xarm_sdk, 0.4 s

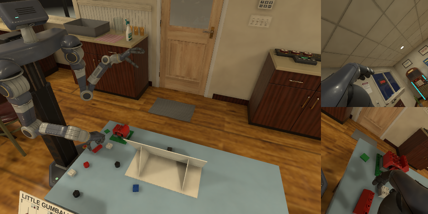R 362 -90 47, 0 0 -100, 27 96 0, 75, tips 15 2 124, 24 92 125, 6 92 125, -10 40 66, -21 39 60. L 467 390 448, 89 24 -37, -36 -9 -93, 96, tips 15 12 123, 21 -106 124, 4 -106 125, -13 -107 122, -28 -104 102. Base. Camera 982 -681 955, -25 75 -61, 94 33 3
right.set_servo_cartesian([362.0, -90.4, 47.3, -179.9, 0.2, 164.6])
right.set_gripper_position(667)
right.move_thumb(14.6, 1.7, 124.0)
right.move_index(24.1, 92.0, 125.4)
right.move_middle(6.2, 92.1, 125.2)
right.move_ring(-9.7, 40.1, 66.2)
right.move_little(-21.1, 39.3, 59.6)
left.set_servo_cartesian([466.8, 389.6, 448.4, -112.0, 0.2, -74.9])
left.set_gripper_position(850)
left.move_thumb(15.0, 12.0, 123.1)
left.move_index(21.1, -105.7, 124.2)
left.move_middle(4.0, -106.2, 125.3)
left.move_ring(-12.5, -106.9, 121.6)
left.move_little(-28.2, -104.4, 102.2)
base.move(0.0, 0.0, 0.0)

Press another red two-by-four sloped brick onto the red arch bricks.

right.set_servo_cartesian([361.9, -90.7, 28.0, -179.9, 0.2, 164.5])
right.move_thumb(14.8, 2.5, 124.4)
right.move_index(24.0, 92.2, 125.4)
right.move_middle(6.2, 92.3, 125.2)
right.move_ring(-9.8, 40.1, 65.7)
right.move_little(-20.8, 39.4, 59.7)
left.set_servo_cartesian([466.7, 389.5, 448.4, -112.0, 0.2, -74.9])
base.move(0.0, -0.1, 0.0)
